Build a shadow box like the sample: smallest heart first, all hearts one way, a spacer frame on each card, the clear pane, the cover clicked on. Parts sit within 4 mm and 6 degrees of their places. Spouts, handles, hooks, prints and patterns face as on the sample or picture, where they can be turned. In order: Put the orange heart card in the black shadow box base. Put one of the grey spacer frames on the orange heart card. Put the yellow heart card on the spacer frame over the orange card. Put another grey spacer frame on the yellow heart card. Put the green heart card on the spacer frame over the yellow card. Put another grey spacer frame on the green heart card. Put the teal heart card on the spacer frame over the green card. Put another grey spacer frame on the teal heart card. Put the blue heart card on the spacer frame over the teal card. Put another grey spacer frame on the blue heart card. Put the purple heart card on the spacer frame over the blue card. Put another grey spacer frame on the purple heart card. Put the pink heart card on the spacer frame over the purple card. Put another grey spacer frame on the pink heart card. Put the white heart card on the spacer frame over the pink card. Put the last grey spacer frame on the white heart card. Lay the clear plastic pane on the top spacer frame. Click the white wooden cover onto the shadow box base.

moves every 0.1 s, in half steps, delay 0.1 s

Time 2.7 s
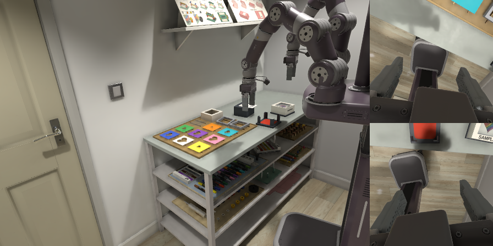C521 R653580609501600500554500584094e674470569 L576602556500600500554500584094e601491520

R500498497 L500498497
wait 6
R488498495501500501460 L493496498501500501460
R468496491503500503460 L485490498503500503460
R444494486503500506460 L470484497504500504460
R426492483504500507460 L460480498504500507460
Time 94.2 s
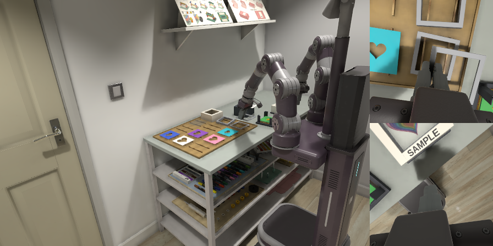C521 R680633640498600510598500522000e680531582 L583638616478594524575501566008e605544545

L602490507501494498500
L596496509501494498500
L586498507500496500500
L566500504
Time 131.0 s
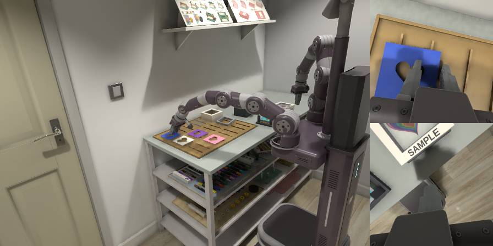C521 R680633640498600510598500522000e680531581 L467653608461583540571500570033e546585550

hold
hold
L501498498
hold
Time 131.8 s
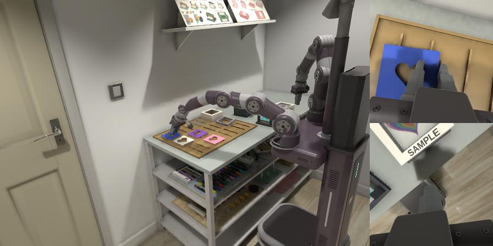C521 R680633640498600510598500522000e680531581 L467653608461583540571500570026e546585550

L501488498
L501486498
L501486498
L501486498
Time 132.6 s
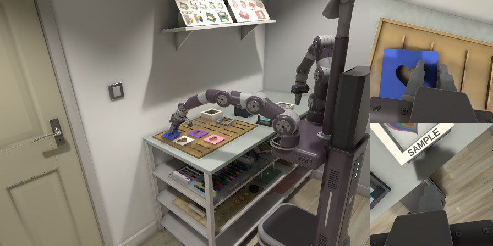C521 R680633640498600510598500522000e680531581 L467650608461583540571500570025e546583549

L502504501
L503512499
L501514498
L501510498
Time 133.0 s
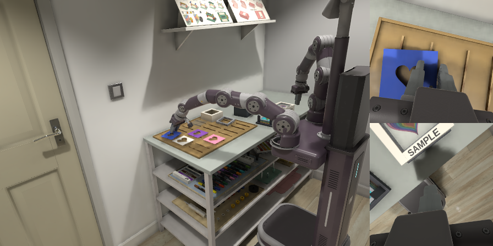C521 R680633640498600510598500522000e680531581 L467651608461583540571500570025e546585550

L501504498
hold
hold
hold
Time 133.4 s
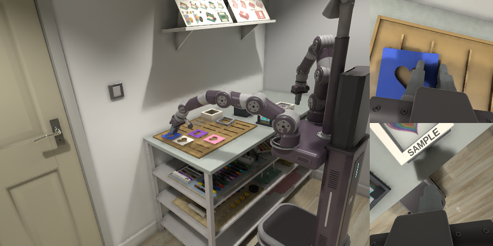C521 R680633640498600510598500522000e680531581 L467652608461583540571500570025e546585550

L501498498
hold
hold
hold
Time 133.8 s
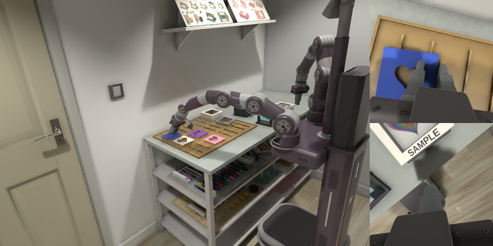C521 R680633640498600510598500522000e680531581 L467652608461583540571500570024e546585549

hold
hold
hold
L503500499500498500507
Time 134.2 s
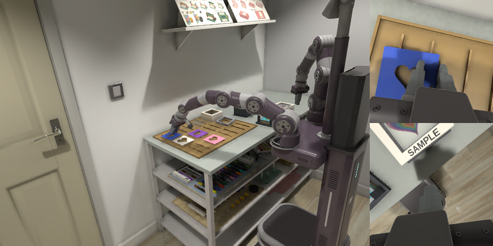C521 R680633640498600510598500522000e680531581 L467652608461583540571500570024e546585549

L504500498
L503500495500498500500
L503500495502498501500
hold
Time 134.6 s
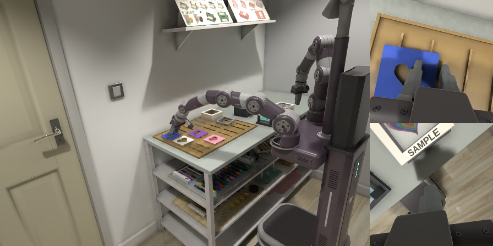C521 R680633640498600510598500522000e680531581 L467652608461583539570500571031e546584549

hold
hold
L501498498500500500491
hold
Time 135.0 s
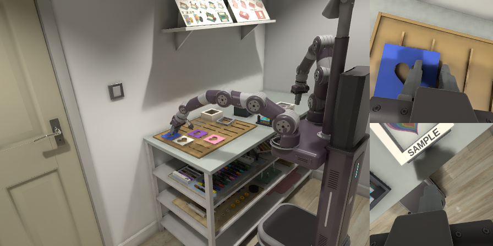C521 R680633640498600510598500522000e680531581 L467653608460583540570500571031e546584549

hold
hold
L501498498500500500497
hold
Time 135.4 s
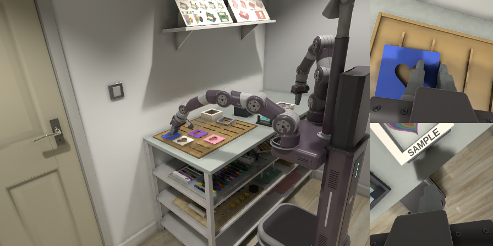C521 R680633640498600510598500522000e680531581 L467653608460583540570500571025e546584549

hold
L501494498
L501490498
L501482498
